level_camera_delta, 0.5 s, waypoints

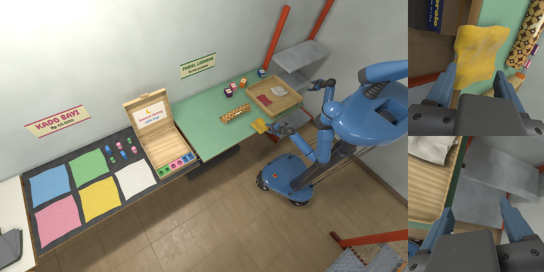R 1087 1287 1432, -22 76 61, 51 -44 74, 74. L 641 1418 1018, -49 65 58, -41 -76 50, 60. Base. Camera 2323, 4 84 54, 100 -5 0

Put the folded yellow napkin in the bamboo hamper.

R524500498497515509500 L500536498505500504504 B500501500
